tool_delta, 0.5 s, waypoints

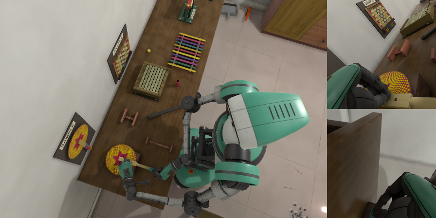R 16 1359 90, -82 53 23, -29 -4 -96, 0, tips 15 42 124, 17 52 125, 7 44 68, -10 41 61, -21 40 55. L -147 1345 139, -13 90 41, 27 43 -86, 0, tips 17 -51 122, 25 -54 126, 6 -48 123, -10 -43 56, -22 -42 51. Base. Camera 1413, 5 94 34, 100 -5 0

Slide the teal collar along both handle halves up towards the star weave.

R492495517502499500501t503528487i505475488m500500496r500501498l500501498 L500503507499501500500t500489495i497509496m499506497r500501501l500500500 B500500500
